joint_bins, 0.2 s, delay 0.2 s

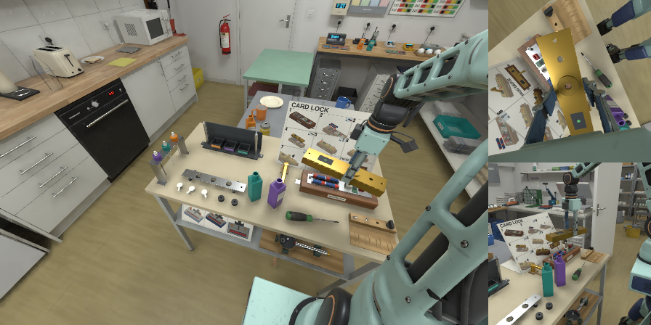R joints 17 18 11 105 -4 57 -77, 483 -60 211, 0 1 -100, -96 29 0, 59. Torso joints 405. Base. Camera -4 159 681, 65 21 -73, 30 -95 0

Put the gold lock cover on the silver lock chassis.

133 137 128 134 126 115 111 91 128 128 128 128
